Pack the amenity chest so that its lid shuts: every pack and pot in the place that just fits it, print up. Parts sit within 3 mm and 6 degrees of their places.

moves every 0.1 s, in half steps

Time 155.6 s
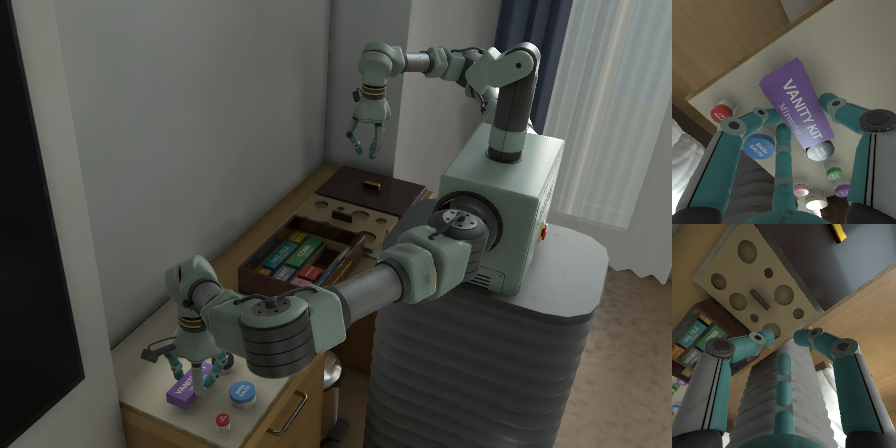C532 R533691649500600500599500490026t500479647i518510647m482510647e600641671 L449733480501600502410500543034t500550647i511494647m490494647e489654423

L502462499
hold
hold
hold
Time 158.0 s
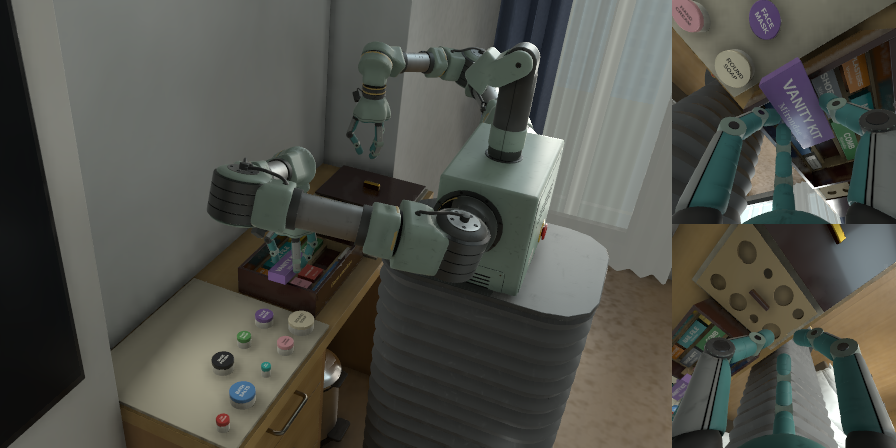C532 R533691649500600500599500490026t500479647i518510647m482510647e600641671 L492719560506600499410506543034t500550647i511494647m490494647e468640493

L575522632500500496500
L575526632e539524650
L573528629e548526646
L571534623501500497500e553530632
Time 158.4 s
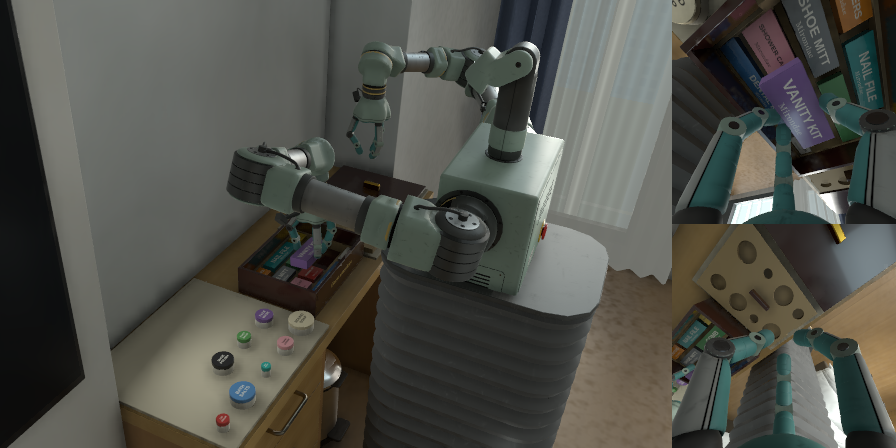C532 R533691649500600500599500490026t500479647i518510647m482510647e600641671 L503723581508600498410508543034t500550647i511494647m490494647e473643516

L563536612e553542619
L553538592501500497500e549544596
L541538571
L526536545
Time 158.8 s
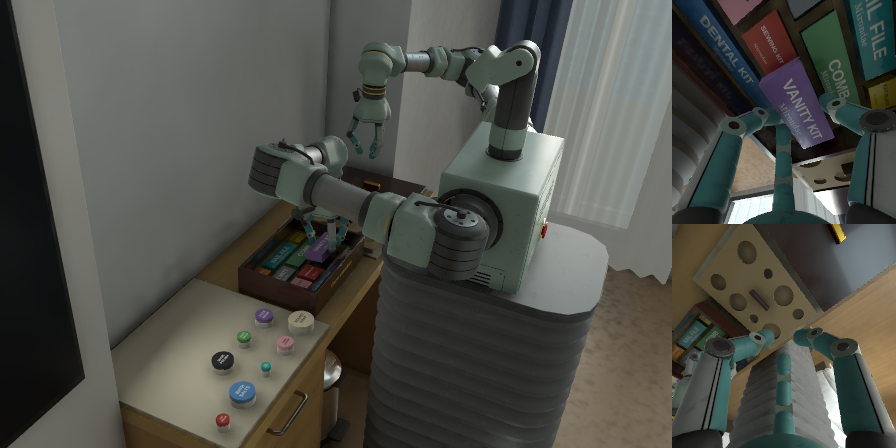C532 R533691649500600500599500490026t500479647i518510647m482510647e600640671 L511729595509600498410509543034t500550647i511494647m490494647e481648532

L516530523
hold
L503508501
hold
